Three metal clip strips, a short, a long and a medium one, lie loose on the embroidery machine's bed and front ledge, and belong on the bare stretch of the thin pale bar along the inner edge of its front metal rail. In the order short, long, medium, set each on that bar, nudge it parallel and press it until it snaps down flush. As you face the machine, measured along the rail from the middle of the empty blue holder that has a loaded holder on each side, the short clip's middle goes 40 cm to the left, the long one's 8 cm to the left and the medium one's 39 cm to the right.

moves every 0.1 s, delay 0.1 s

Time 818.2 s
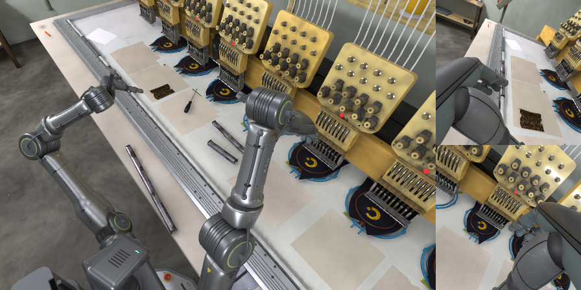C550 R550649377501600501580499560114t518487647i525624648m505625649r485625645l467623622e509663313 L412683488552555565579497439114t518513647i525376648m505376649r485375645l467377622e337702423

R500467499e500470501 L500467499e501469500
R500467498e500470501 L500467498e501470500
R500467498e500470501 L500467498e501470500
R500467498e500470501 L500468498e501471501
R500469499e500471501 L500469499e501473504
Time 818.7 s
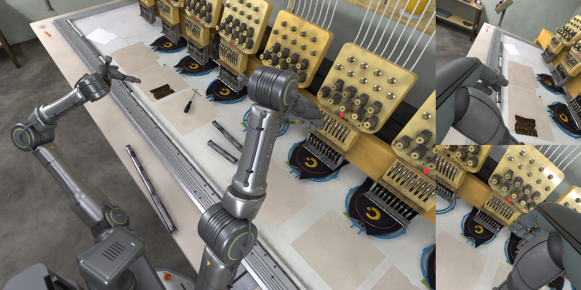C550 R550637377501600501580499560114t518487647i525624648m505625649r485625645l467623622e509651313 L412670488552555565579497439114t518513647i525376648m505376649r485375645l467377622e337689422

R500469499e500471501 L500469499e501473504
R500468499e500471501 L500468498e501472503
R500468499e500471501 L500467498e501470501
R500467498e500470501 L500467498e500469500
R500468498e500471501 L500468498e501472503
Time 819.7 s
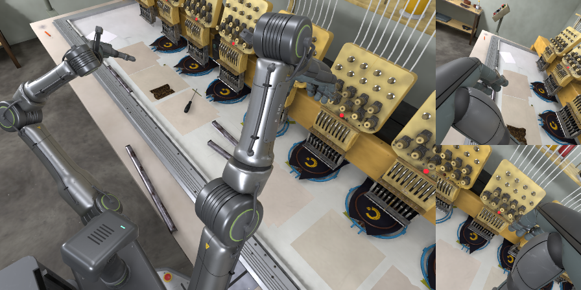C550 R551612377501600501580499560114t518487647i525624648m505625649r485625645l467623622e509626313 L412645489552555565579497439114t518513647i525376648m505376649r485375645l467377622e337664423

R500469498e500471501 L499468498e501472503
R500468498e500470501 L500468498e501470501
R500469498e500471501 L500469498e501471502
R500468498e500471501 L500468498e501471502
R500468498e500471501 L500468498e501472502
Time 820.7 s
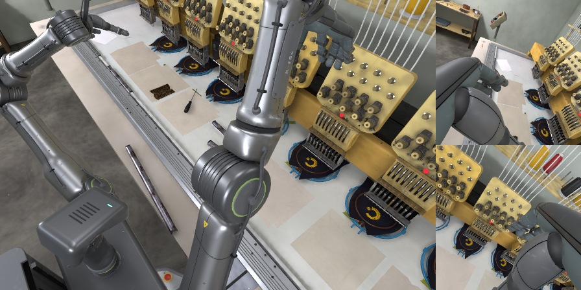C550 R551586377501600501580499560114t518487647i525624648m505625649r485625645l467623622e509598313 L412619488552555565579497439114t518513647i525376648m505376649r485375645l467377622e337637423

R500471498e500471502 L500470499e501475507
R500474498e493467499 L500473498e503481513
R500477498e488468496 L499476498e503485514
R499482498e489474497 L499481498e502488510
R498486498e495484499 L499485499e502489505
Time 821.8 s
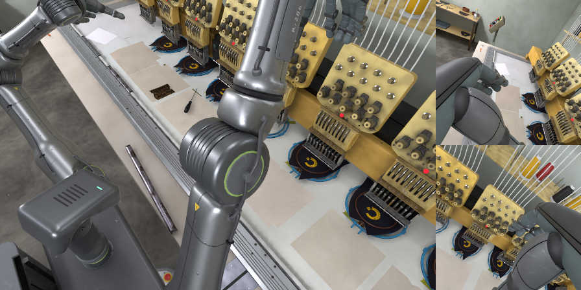C550 R551573377500600500580500560114t518487647i525624648m505625649r485625645l467623622e505583311 L412607488552555565579497439114t518513647i525376648m505376649r485375645l467377622e337627427

Li498500500m500511500r500504501
Li496500500m500541491r500527498l501515506
Li494500500m501565464r501568476l505551504
Li495500499m502558446r503570446l509574476
Lm502531454r503546439l507559448
Lm501509477r502513457l504527448
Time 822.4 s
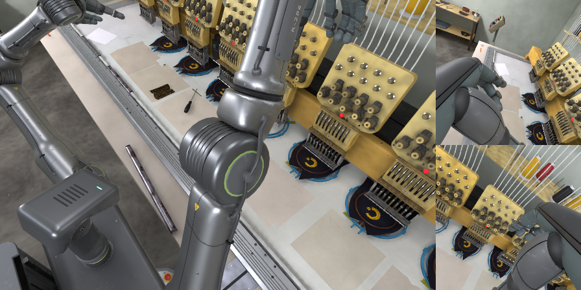C550 R551573377500600500580500560114t518487647i525624648m505625649r485625645l467623622e505583311 L412607488552555565579497439083t518513647i519379649m506444606r487448608l473443616e337626427

Ll500502470
Lm500501494r501500495l500499492
Lm500500495l501500498
Ri498500500m500489500r500496501 Ll501500498
Ri496500500m500459491r500473498l501485506
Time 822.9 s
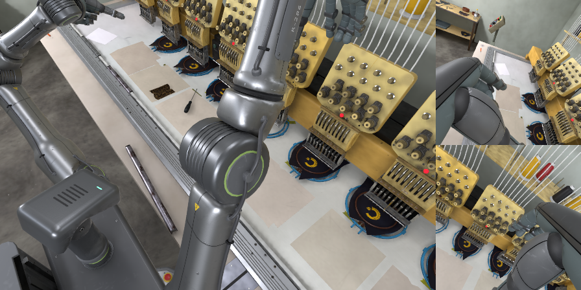C550 R551573377500600500580500560114t518487647i525624648m505624649r485625645l467623622e505583311 L412607488552555565579497439080t518513647i518381649m507448589r489453579l475454573e337626427

Ri494500500m501435464r501432476l505449504
Ri495500499m502442446r503430446l509426476 Ll500499499
Rm502469454r503454439l507441448
Rm500491478r502487457l504473448
Rm501499495l500498470
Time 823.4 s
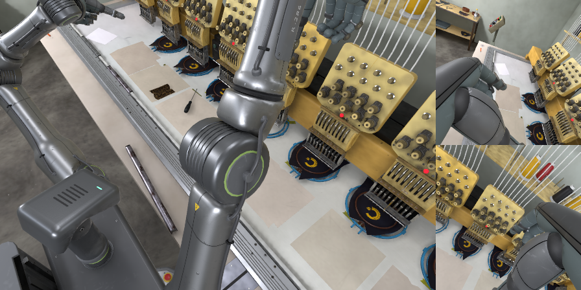C550 R551573377500600500580500560082t518487647i519620649m506554599r488548596l474548603e505583311 L412607488552555565579497438080t518513647i518381649m507448589r489453579l475453571e337626427

Rm500499494r500501496l500501492
Rm501499497r500500498l501500498
R502499498501500499500t500506501i500499500m500500495l501501497 L503501500500501501500t500494501i500501500
R506496500503499498500t500510501i500495500m500500498e512507505 L508507502499504502500t500490501i500505500
R513492503506499496500t500512501i500493500e524513509 L517515506497508505500t500488501i500507500
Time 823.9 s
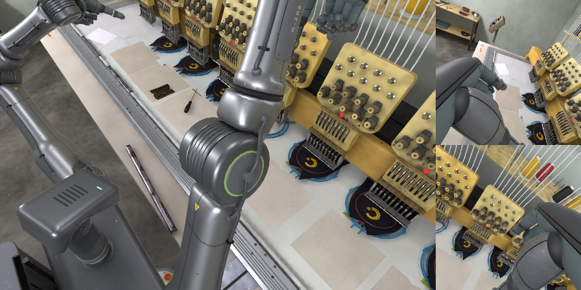C550 R551573377500600500580500560079t518488647i518618650m507552590r488548579l475546573e505583311 L412607488552555565579498438079t518512647i518382650m507448589r489453579l475453571e337626427

R520489506509498494500t500511500i500495498e533518510 L527525510495513507500t500489500i500505498
R527488508512497493500t500511500e539521510 L534533513494516509500t500489500
R529488506513497493500t500511500i500496499e542523509 L538538513493519510500t500489500i500504499e515524531
R529489505514497493500t499511500i499494500 L539539511493520510500t500489500i500506500e515524530
R529492502513498493500t500511500i500491500 L539539509494520510500t500489500i500509500e514521525
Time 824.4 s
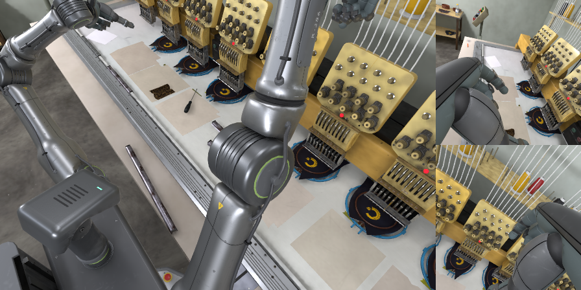C550 R560568381509599514578484561054t518508648i518607649m507552589r488547578l475547571e521591315 L424620493557566549565500424053t518492648i519393649m507448589r489453579l475453571e342634437

R528495500512498493500t500510500i500489500 L535537507495519509500t500490500i500511500e515524526
R523498498510498494500t500509500i500489500 L530531504496516507500t499491500i499511500e518530529
R519500497509499496500t500508500i500489500 L524526502497513505500t500491500i500511500e517529526
R515501497508499497500t500501500i500496500 L520522501497511504500t500491500i500511500e515525522
R517503495508499497500t501514498i501485498m500500497r500501498l500500498 L521524500497512505500t500499500i500503500e513521517
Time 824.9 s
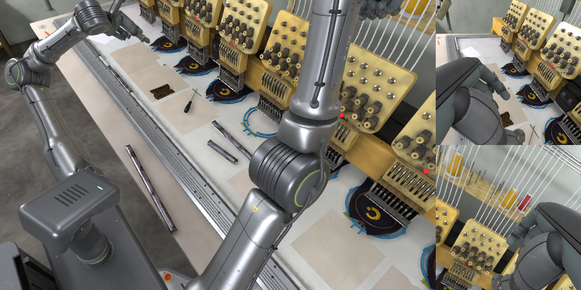C550 R570567383516595528574470560033t518521648i518592649m507552589r488547578l475547571e534600316 L437633495559575532547501412033t518479648i518408649m507448589r489453579l475453571e347642445

R521505493509499495500t500499500i500498500m501500500r500501500l500499500 L527530499497516506500t501487497i501514497m500500497r499499498l500500498e514523519
R526510491511498495500t500502500i500497500m500500501 L533537499496519506500t500500499i499502500m500500499r499500500l501500500
R530515490512498495500t500496501i499504501m500500502 L537542498496521507500t500498500i499503500
R530520488512498495500t500499500r500500501 L537544497496522506500t501491499i501509499m501500500r500500499l500500499
R528525486511498495500 L537544494497522506500t500503501i500500501m500500501r500499500l500500501
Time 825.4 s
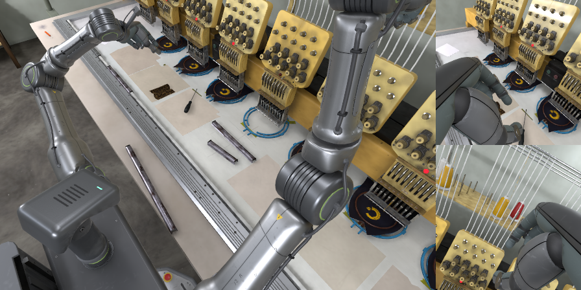C550 R579569381522589540571457556026t518525648i518586649m507552589r488548578l474546571e548612316 L448646494557580515526500403021t518471647i518416649m507448587r488453579l475453571e353651452

R526530483511498496500 L536543491497522505500t500502500i500499500
R525535480510498497500 L535543489497523504500t499505501r500500501l500500501
R525542479510498497500 L535543487498523503500
R524549478509498498500 L535544486498523502500
R521555477508497499500 L535544484499523502500
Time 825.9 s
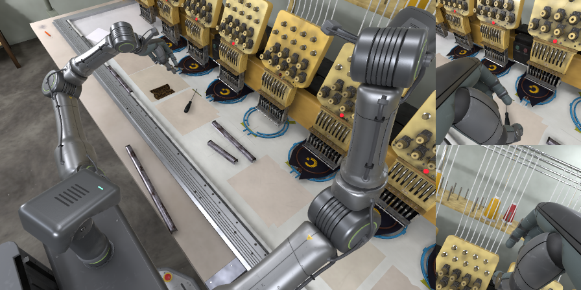C550 R590581376526580554566444550027t518524648i518587649m507552589r488548579l474546571e567634310 L463665491553585494495496400020t518471648i518417649m507448588r488452579l474453571e361665459

R518559476506497500500 L535543482499523501500
R515562475505497502500 L534543480499524500500
R511563475503497503500 L533542478499524499500
R508564476502496504500 L533541476500524498500
R505564477501496505500 L533540474500523497500
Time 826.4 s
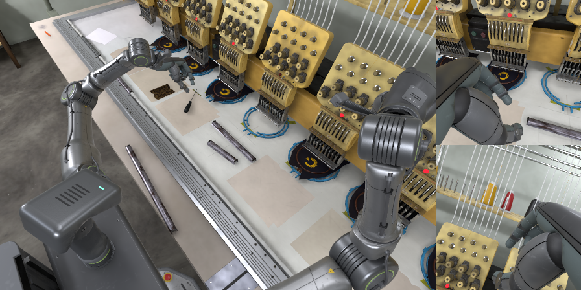C550 R598605367525574562564439546027t518524648i518587649m507552589r488548579l474546571e582661297 L477683483546585476463494407020t518471648i518417649m507448588r488452579l474453571e369682464

R503565477500496506500 L532540473500523496500
R501565477500496507500 L532539471501523495500
R498564476499496508500 L529536471501521494500
R496563476498496509500 L524529474501518495500
R494563476497497510500 L517520480501513496500
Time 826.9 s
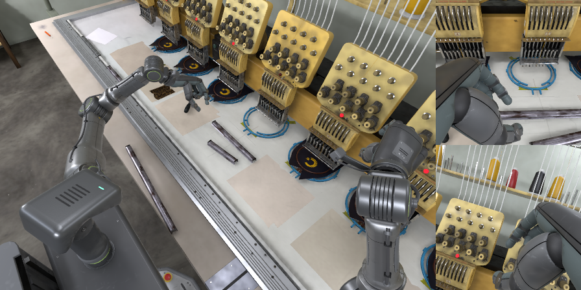C550 R598634358516575564567444549027t518524648i518587649m507552589r488548579l474546571e589687275 L491701471540583461433498426020t518471648i518417649m507448588r488452579l474453571e380705464

R492562476497497511500 L509511488500507497500
R491562476496497512500
R489561475496497512500
R488561474495497513500
R486560473495497515500
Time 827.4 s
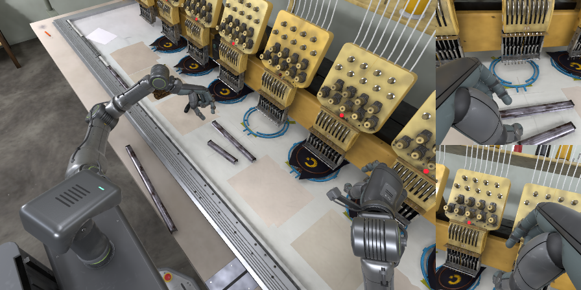C550 R594659349502579561572457554027t518524648i518587649m507552589r488548579l474546571e588702256 L494705467539582458426500432020t518471648i518417649m507448588r488452579l474453571e382709463

R486555475495498515500
R487546478496499513500
R490532483497499510500
R494518490
hold
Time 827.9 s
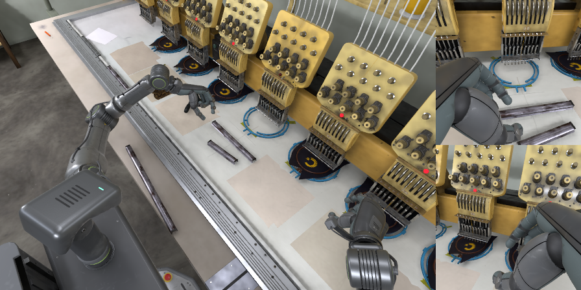C550 R589679340486581557577473557027t518524648i518587649m507552589r488548579l474546571e585711241 L494705467539582458427500432020t518471648i518417649m507448588r488452579l474453571e382709463

hold
R499500499
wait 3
R499499498
R499498498 L499498498
hold
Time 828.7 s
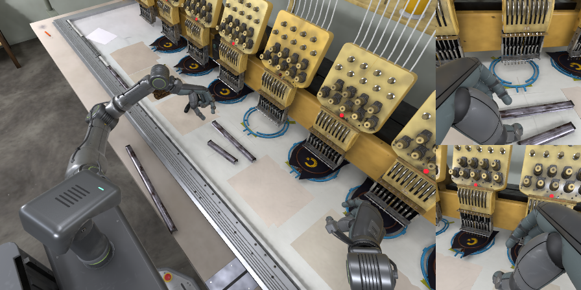C550 R588680340485581557577474558027t518524648i518587649m507552589r488548579l474546571e585711241 L494705467539582458427500432020t518471648i518417649m507448588r488452579l474453571e382709463

hold
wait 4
R499500498e498502501 L499499499e503501499
Re497501500 Le503500498
Re496501500 Le502500498
Re496501500 Le502500497
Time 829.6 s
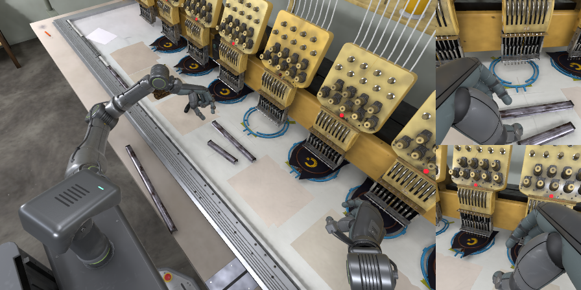C550 R588680339485581557577474558027t518524648i518587649m507552589r488548579l474546571e584710240 L494705467539582458427500432020t518471648i518417649m507448588r488452579l474453571e381708463

R500500499e495501500 Le502499497
Re494500500 Le501498496
Re493500499 Le501497495
Re492500498 L499500499e501497495
Re492500498 L499500499e501497494
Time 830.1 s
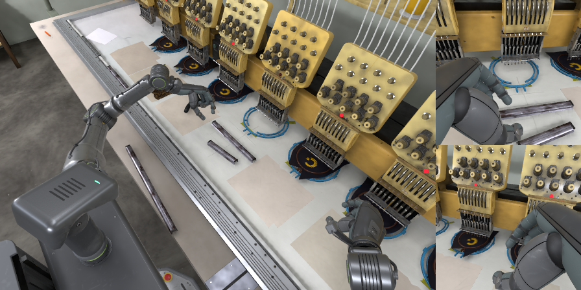C550 R588680340485581557577474558027t518524648i518587649m507552589r488548579l474546571e583710239 L494705467539582457427500432020t518471648i518417649m507448588r488452579l474453571e381707462

Re491500498 Le501497493
Re490499498 Le501496493
Re489499498 Le501495492
Re488499498 Le501495491
Re487499498 Le501495491
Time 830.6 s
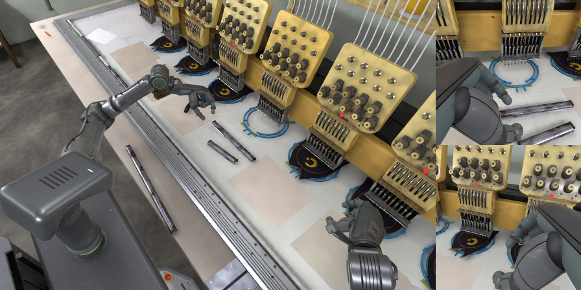C550 R588680340485581557577474558027t518524648i518587649m507552589r488548579l474546571e579708237 L494705467539582458427500432020t518471648i518417649m507448588r488452579l474453571e379704459

Re486499499 Le501495490
Re485499499 Le502495490
Re485499499 Le502495489
Re484498499 Le502495489
Re484498499 Le502494489
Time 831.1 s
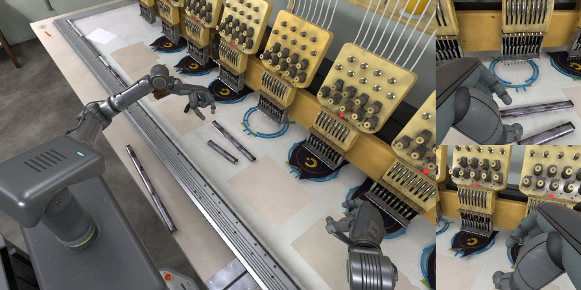C550 R588680339485581557577474558027t518524648i518587649m507552589r488548579l474546571e574707235 L494705467539582458427500432020t518471648i518417649m507448588r488452579l474453571e378701456

Re483498500 Le503494489
Re483497500 Le503494488
Re482497500 Le503494488
Re482497500 Le503493488
Re482496500 Le503493488
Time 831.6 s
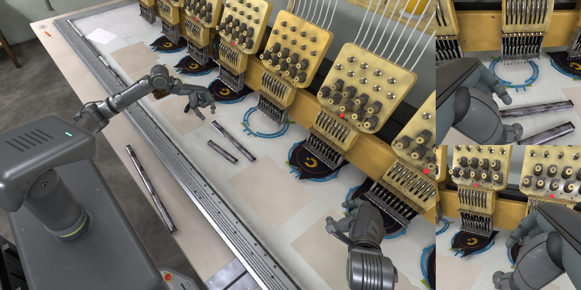C550 R588680339485581557577474558027t518524648i518587649m507552589r488548579l474546571e567705234 L494705467539582457426500432020t518471648i518417649m507448588r488452579l474453571e378698451

Re481496501 Le504493488
Re481495501 Le504492487
Re480495501 Le504492487
Re480494501 Le504492487
Re480494501 Le504491487
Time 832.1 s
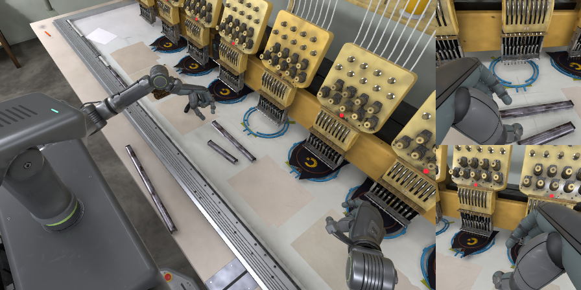C550 R588680339485581557577474558027t518524648i518587649m507552589r488548579l474546571e560703233 L494705467539582457427500432020t518471648i518417649m507448588r488452579l474453571e378694446

Re480493502 Le504491487
Re480492502 Le505490487
Re480491502 Le505490487
Re481492502 Le505490488
Re484492502 L499498499e505491490
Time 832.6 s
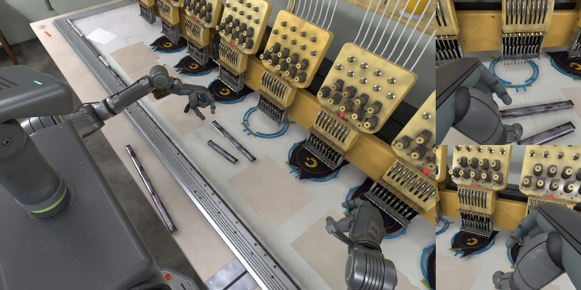C550 R588680339485581557577474558027t518524648i518587649m507552589r488548579l474546571e552700233 L494705467539582457426500432020t518471648i518417649m507448588r488452579l474453571e378690441

Re487493502 Le504493491
R499498499e489494502 Le504494493
Re491495502 Le504494494
hold
Re494496502 Le504496496
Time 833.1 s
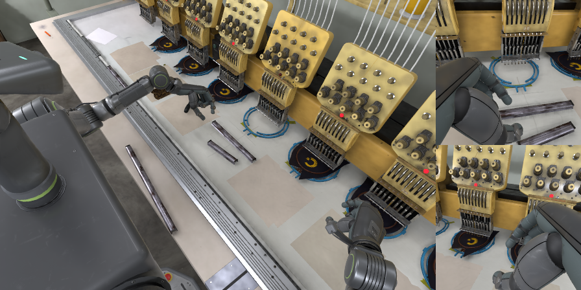C550 R588680339485581557577474558027t518524648i518587649m507552589r488548579l474546571e547697233 L494705467539582458427500432020t518471648i518417649m507448588r488452579l474453571e379687437

hold
hold
hold
hold
L505506491
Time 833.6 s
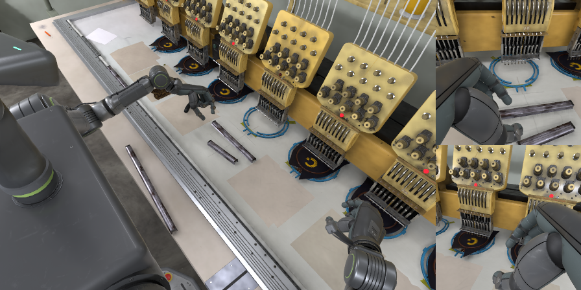C550 R588680339485581557577474558027t518524648i518587649m507552589r488548579l474546571e545696233 L494705467539582458427500432020t518471648i518417649m507448588r488452579l474453571e379686436

L512515483501499500500
L521527472500498500500
L526535465
L530540460500497500500
L530541460
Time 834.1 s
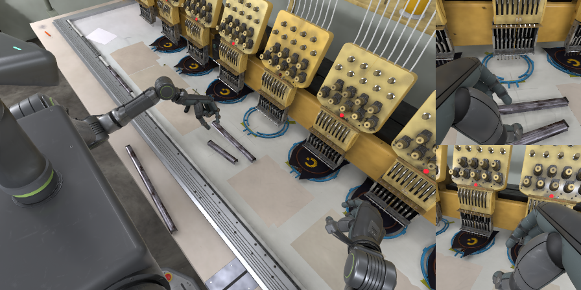C550 R588680339485581557577474558027t518524648i518587649m507552589r488548579l474546571e545696233 L501716457540582458428500431020t518471648i518417649m507448588r488452579l474453571e387698425

L526535464501497500500
L520528472
L512517482
L506508491
hold
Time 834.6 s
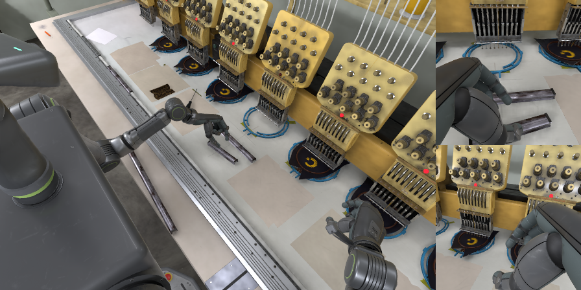C550 R588680339485581557577474558027t518524648i518587649m507552589r488548579l474546571e545696233 L509727446541582460430500429020t518471648i518417649m507448588r488452579l474453571e396708410

hold
hold
L499509499
L498518499
L498526499
L498527500
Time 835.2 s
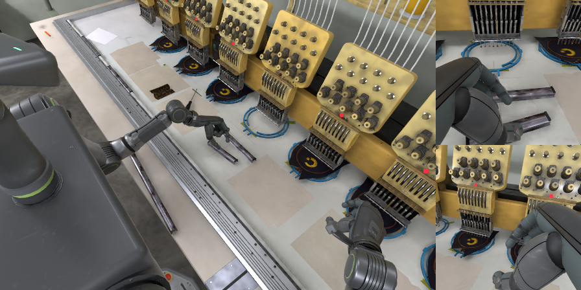C550 R588680339485581557577474558027t518524648i518587649m507552589r488548579l474546571e545696233 L509730446541582460430500429020t518471648i518417649m507448588r488452579l474453571e396709408

L498523500
L498519500
L499515499
L499513499
hold
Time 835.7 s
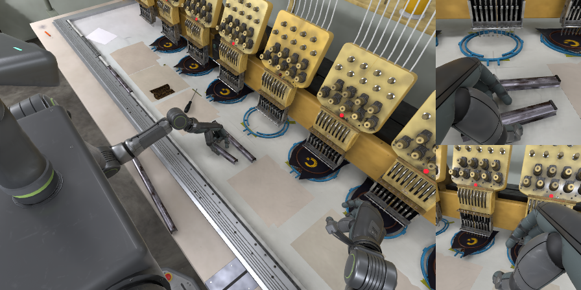C550 R588680339485581557577474558027t518524648i518587649m507552589r488548579l474546571e545696233 L509739446541582460430500429020t518471648i518417649m507448588r488452579l474453571e396710405

L499504500
Lt498501500
Lt499498500i500501500
Lt499493499i500505499m500500498r500500497l501500498
Lt499489498i501509498m500500496r500500496l501500497
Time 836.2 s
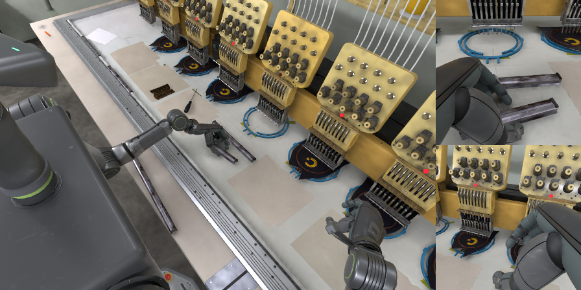C550 R588680339485581557577474558027t518524648i518587649m507552589r488548579l474546571e545696233 L509740446541582460430500429020t520471648i519418649m507448588r488452579l474453571e397710405

L499502499
L498498499t498496499i500504500m500500496r500500496l501499497
L498496500i499500501m500500496l501499497
Lm500500496r500500497
L499497500t499500500m500500496r500499497l500500497
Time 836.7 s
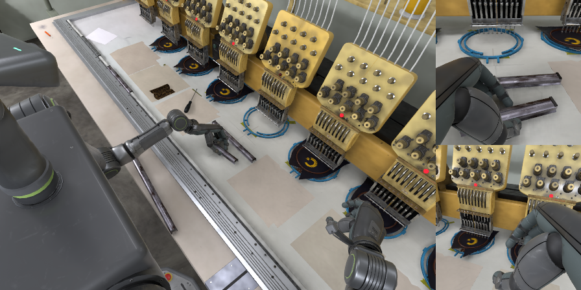C550 R588680339485581557577474558027t518524648i518587649m507552589r488548579l474546571e545696233 L509740446541582460430500429009t519463647i519424648m507448582r488452573l475452566e397710405

Lt500500501m500499498l500499498
Lt500500501m500499500r500498499
hold
R499499499 Lt500498500i500501500m500500502l500501501
Lr500500501
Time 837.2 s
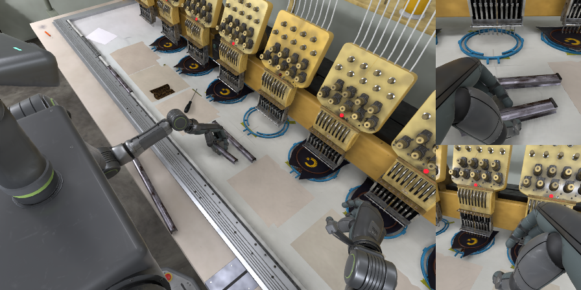C550 R588680339485581557577474558027t518524648i518587649m507552589r488548579l474546571e545696233 L509740446541582460430500429010t519464648i518424648m508448579r488451571l475451564e397710405

hold
Li500502500
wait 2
Lt499498500i500503500
hold
Lt500497499i500503499
Lt500496499i500504499
hold
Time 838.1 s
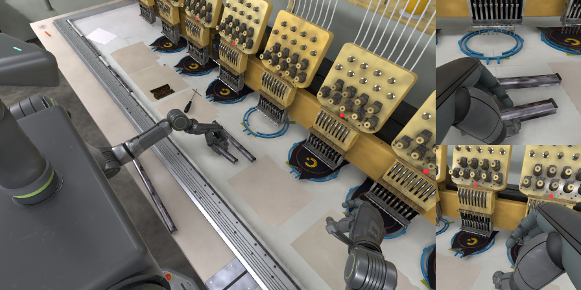C550 R588680339485581557577474558027t518524648i518587649m507552589r488548579l474546571e545696233 L509739446541582460430500429008t518463648i518424649m508448581r488451572l474452565e397710405

hold
L499486500
L497473501
L489463508499500501500
L476464516499501501500
L462474527498502502500
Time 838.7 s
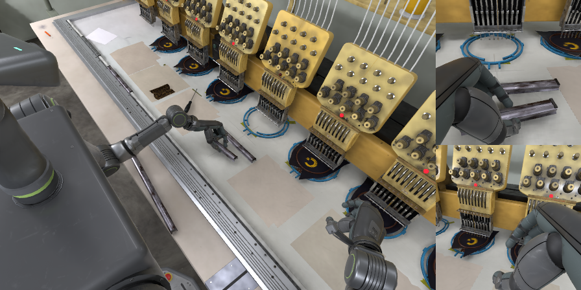C550 R588680339485581557577474558027t518524648i518587649m507552589r488548579l474546571e545696233 L508732447541582460430500429008t518462647i518424649m508448581r488451572l474452565e393707410

L451485534498502502500
L445494539498502502500t501495499i501505499m500500499r500500499
L443498541498503502500i501506499l501499499
L442499541497503502500t501494499m500500498r499499498
L442498541497503502500m500499498r499499498l500499498
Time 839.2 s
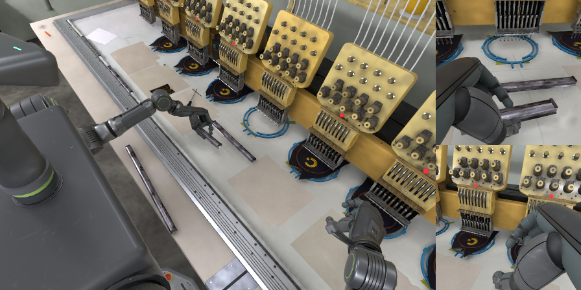C550 R588680339485581557577474558027t518524648i518587649m507552589r488548579l474546571e545696233 L490727460537582457428496431008t518462648i518425649m508448580r488451571l474452565e378697423

L442498541498502502500i501507498m500499498
L443498541498502503500r500499498
L442499541498502503500
L443499541498502503500
L443498541498502503500
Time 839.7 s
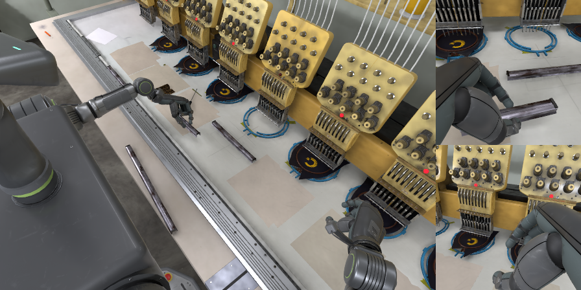C550 R588680339485581557577474558027t518524648i518587649m507552589r488548579l474546571e545696233 L467727477533582453426491434008t518462648i519425649m508447578r488449569l474451563e362681433

L443498541498503503500
L442498540
L442499540498503502500
L443499540498502503500
L444500540498503503500
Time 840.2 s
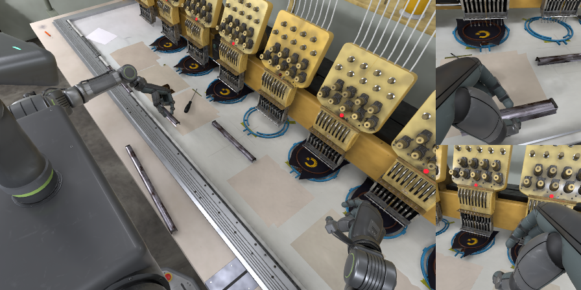C550 R588680340485581557577474558027t518524648i518587649m507552589r488548579l474546571e545696233 L444727494528581449424487437008t518462648i519425649m508447578r488449568l474451563e356669440

L448503537
L454507532499502502500
L462511526
L470513519
L481511511
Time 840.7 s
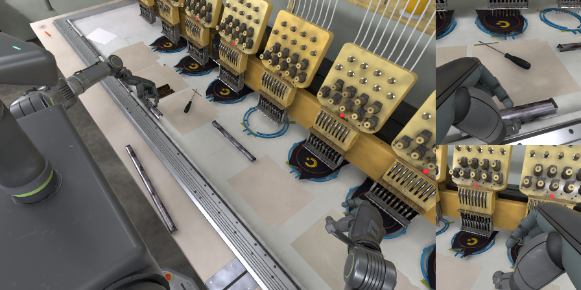C550 R588680340485581557577474558027t518524648i518587649m507552589r488548579l474546571e545696233 L423729509525581447422484439008t518462648i519425649m508447578r488449568l474451563e362663447

hold
hold
Lt501495499i500504499
Lt501496499i500503499m500501501r500501502l501500501
Lm500501502
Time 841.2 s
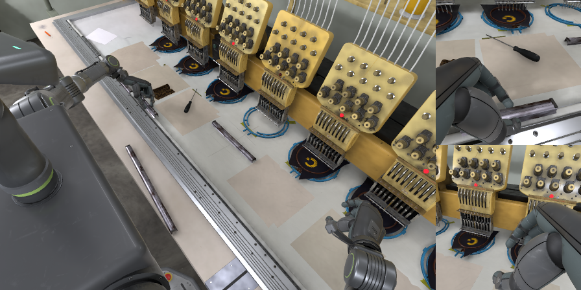C550 R588680340485581557577474558027t518524648i518587649m507552589r488548579l474546571e545696233 L419733513524581446422483439008t518462648i519425649m508447578r488449568l474451563e366663449

Lr500501502l501501502
Lm500500502r500501502
L501498498
hold
hold
hold
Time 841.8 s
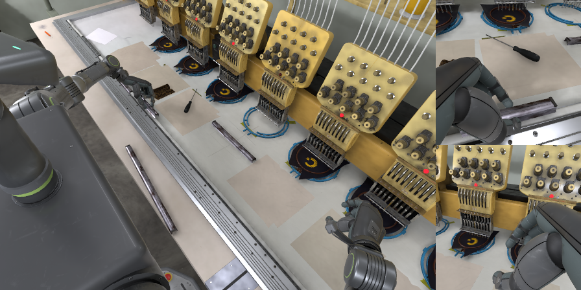C550 R588680340485581557577474558027t518524648i518587649m507552589r488548579l474546571e545696233 L419733513524581447422483439008t519462648i518424649m508448580r488451572l475452565e366663449

L499502497
L498505496
L498507495
L498506496
L497503496
L495501495
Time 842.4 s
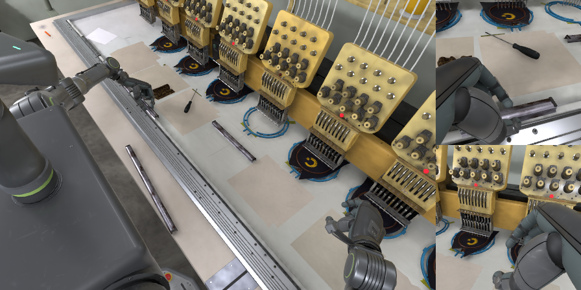C550 R588680340485581557577474558027t518524648i518587649m507552589r488548579l474546571e545696233 L418735512524581446422483439008t519462648i518424649m508448580r488451572l475452565e366664448

L494500494
L493500493t499498499i500504499
Lt499499500i500501500
Lt501500500i500499500
Lt500501500
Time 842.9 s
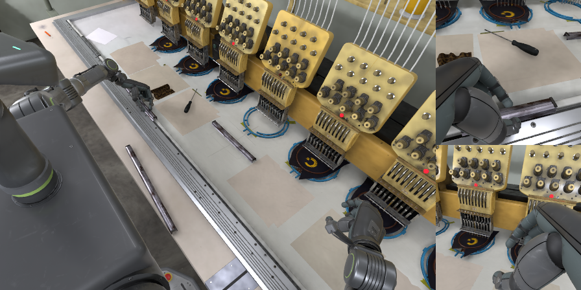C550 R588680339485581557577474558027t518524648i518587649m507552589r488548579l474546571e545696233 L416736510524581447422483439008t519461648i518424649m508448580r488451572l475452565e364665447

Lt500502500i500499500
Lt500502500i500499500
Lt500504500i500497500
Lt500504500i500497500
Lt500504500m500500501r500500501l500500501
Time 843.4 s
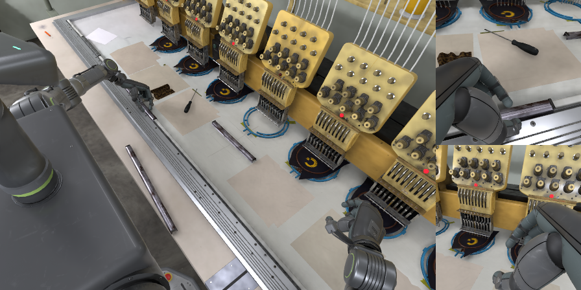C550 R588680340485581557577474558027t518524648i518587649m507552589r488548579l474546571e545696233 L416736510524581447422483439012t519464648i518421649m508448580r488451572l475452565e363665447

Lt500503500m500501504r500500502l500500502
Lt500502500m500502504r500500502l500501504
L501498499t499502500m500500506r500500502l501501504
L501497499501501500500m500500503r500500502l501501503
L501491500504501500500m500500503r500500502l501500502
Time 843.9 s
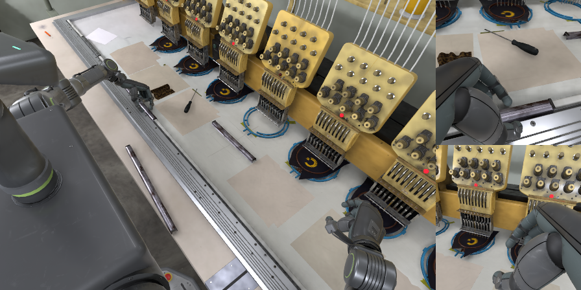C550 R588680340485581557577474558027t518524648i518587649m507552589r488548579l474546571e545696233 L416736510524581447422483439017t519468648i518419649m508449586r488451574l475453569e364665447

L502484500507501499500m499500502r500500502
L503481500512501498500r500500502l500500501
L507481500515501497500r500500502
L510486501517501497500r500501502
L512491502518501496500m500499500
